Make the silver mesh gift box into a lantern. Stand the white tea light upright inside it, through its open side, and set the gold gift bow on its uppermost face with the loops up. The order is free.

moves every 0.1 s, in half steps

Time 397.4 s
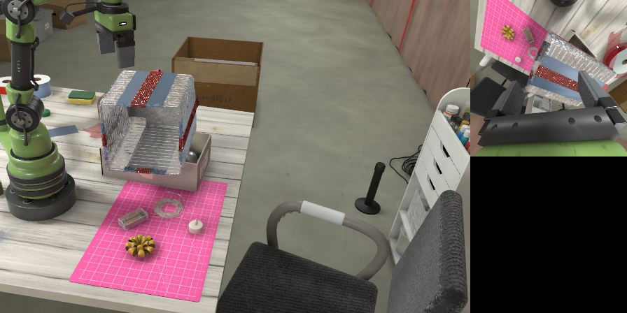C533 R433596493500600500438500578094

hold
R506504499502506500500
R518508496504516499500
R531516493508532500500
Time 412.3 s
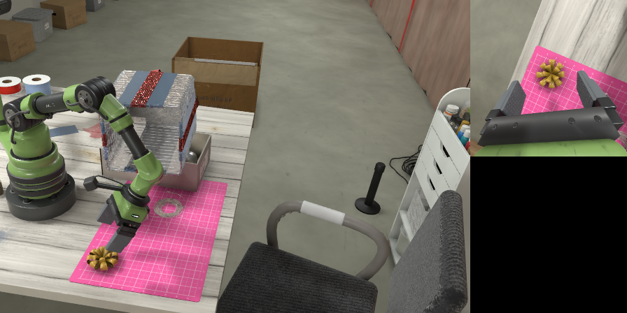C533 R438679430449582474454500589091

hold
R500500498498498502500
hold
R500500500
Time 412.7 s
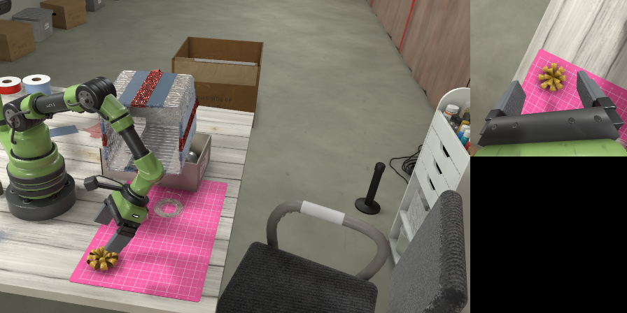C533 R437679429447580471451500587091

hold
R495508497500494500500
R490524494498484500500
R486542491498476500500
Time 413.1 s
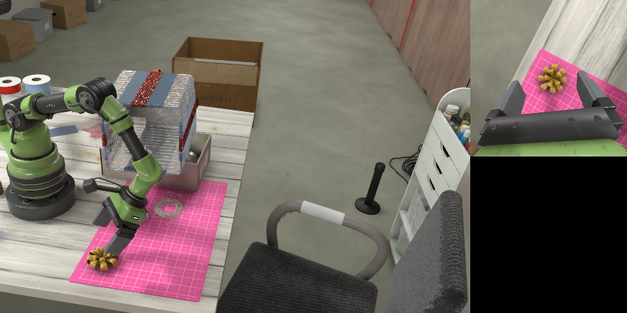C533 R436681429449580468447500585091

R484556491500472500500
R484562491502476500500
R484562493
R487554495500492500500
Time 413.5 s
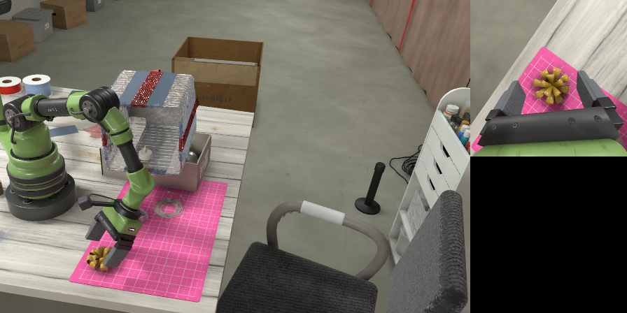C533 R433691427453580462437500578091

R491544496
R493530495
hold
hold
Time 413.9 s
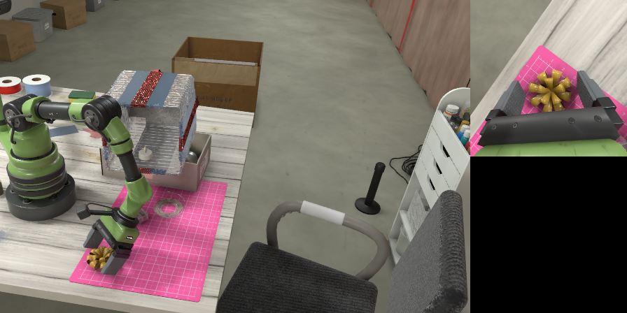C533 R432696427453580461436500577091

hold
hold
R500500500500500500470
hold
hold
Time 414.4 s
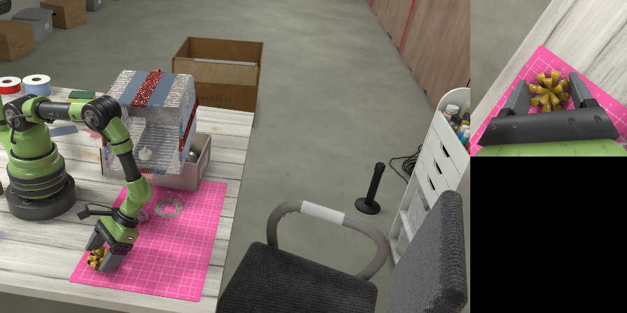C533 R432696427453580461436500577066

hold
hold
hold
R500500500500500500495
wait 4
R500480502500502500500
R501456504500508500500
R499422513498522500500
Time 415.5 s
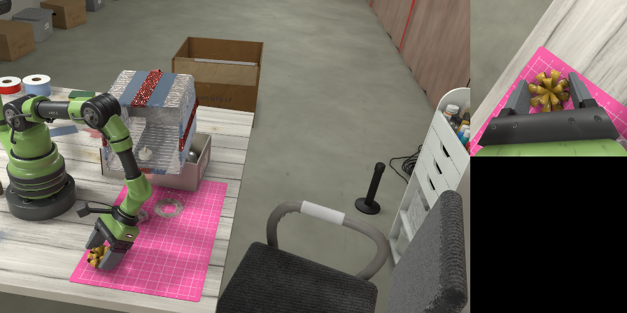C533 R432693427453580462437500578065

R498396525498538500500
R495378542498554500500
R495372559500564500500
R495368569502570502500
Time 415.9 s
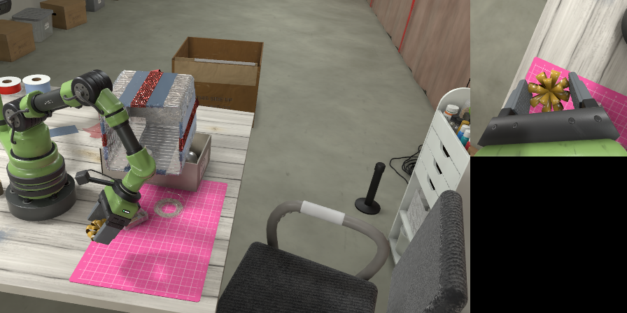C533 R432674433445580475460502592065

R498366574504570501500
R498364574506568501500
R498362572504566501500
R498362570502566502500
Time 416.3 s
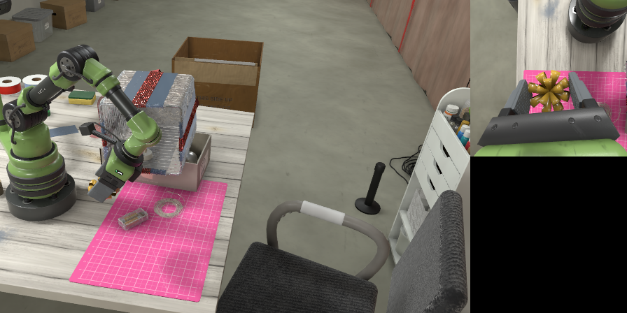C533 R431651445440580499498500600065

R498364574500566502500
R500368582498568500500
R504374591498570498500
R509382603502572498500
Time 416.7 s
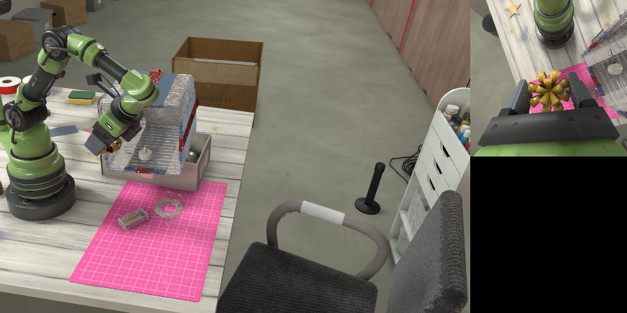C533 R431629458444580521536501593065

R515392611503570497500
R520404623506564499500
R523416628507558503500
R523436628505546503500
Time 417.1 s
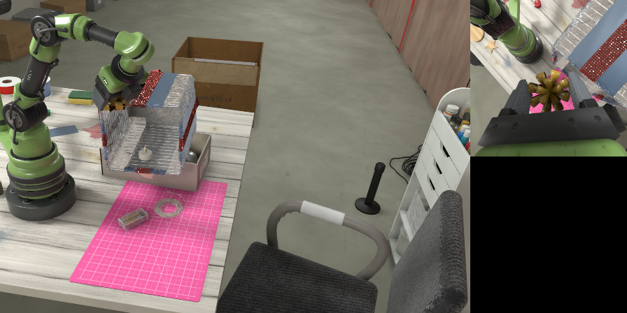C533 R434612477458581541568498573065

R523456626501534504500
R523478620496522501500
R526494615496516499500
R528510615495512495500
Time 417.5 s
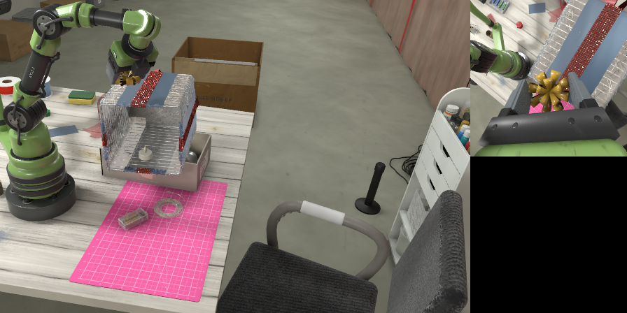C533 R438607498464581546579500562065

R530522614496512493500
R527530609498514492500
R524534595500514492500
R516534572503512493500
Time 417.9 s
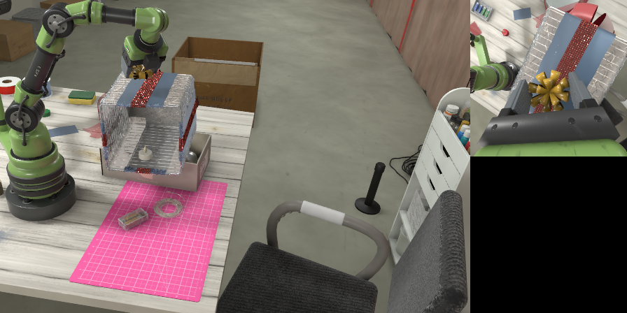C533 R442611516470583547583498556065

R509532549
R504522528
hold
R503504503500502500500
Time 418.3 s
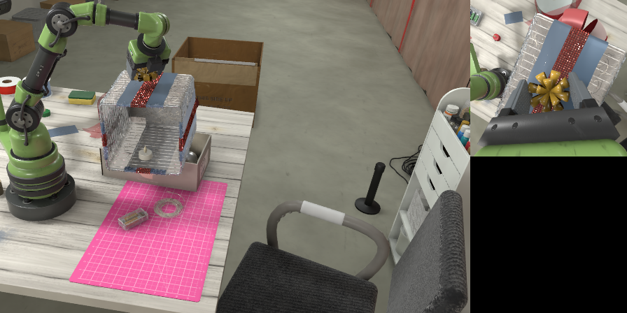C533 R444615522473583548584496554065

hold
hold
R500500500
R500506500
R500518500
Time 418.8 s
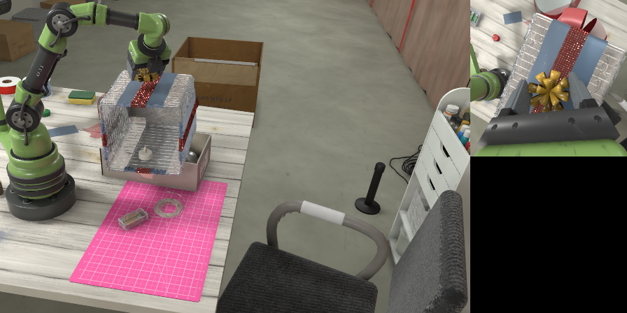C533 R444615522473583549585496553065

R500526500
R500526500
R500520500
R500514500
